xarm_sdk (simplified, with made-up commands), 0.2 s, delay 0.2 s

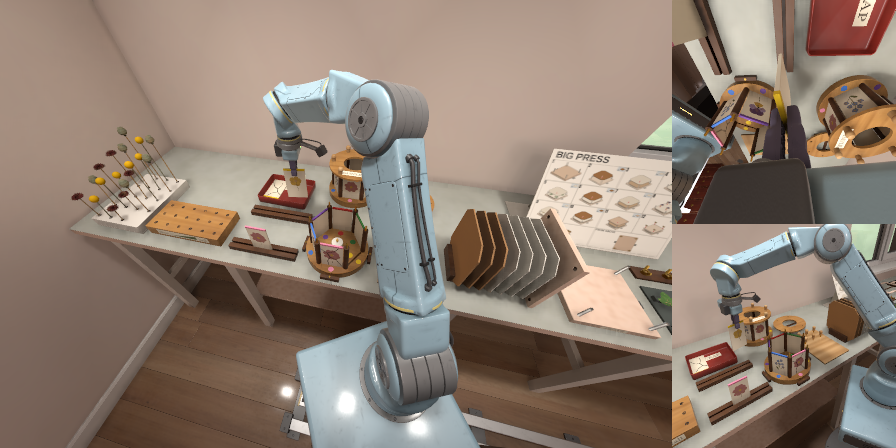R 620 100 1026, 1 0 -100, 94 -35 1, 4. Base. Head -18 49. Camera 15 161 1457, 63 -20 -75, -31 -95 0
arm.set_servo_cartesian([619.7, 100.4, 1026.0, 179.7, -0.3, 69.7])
arm.set_gripper_position(45)
base.move(0.0, 0.0, 0.0)
head.move(-17.8, 48.7)

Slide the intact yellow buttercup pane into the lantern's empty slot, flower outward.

arm.set_servo_cartesian([565.3, 73.1, 1084.4, 179.6, 0.0, 84.6])
arm.set_gripper_position(0)
